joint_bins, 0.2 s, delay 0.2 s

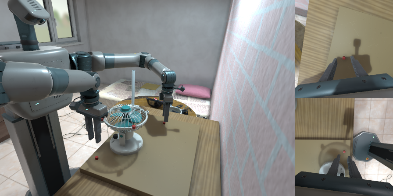R joints 107 14 -104 127 -82 73 17, 402 5 148, 0 0 -100, -100 -5 0, 30. L joints 82 70 -88 109 85 -86 -107, 531 448 77, 0 0 -100, 56 -83 0, 56. Torso joints 675. Base. Camera 889 -386 611, -46 79 -41, 85 52 3

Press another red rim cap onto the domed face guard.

124 127 122 127 121 125 125 59 128 128 128 128 128 128 128 111 128 128 128 128
